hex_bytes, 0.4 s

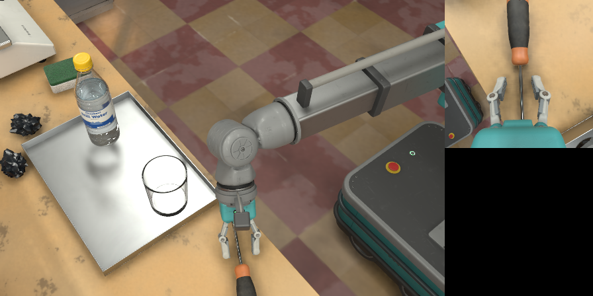R 32 785 376, 8 82 -57, -99 0 -14, 39. Camera 801, 0 79 61, 100 0 0

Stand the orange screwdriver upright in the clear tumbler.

800800800800800800FFF
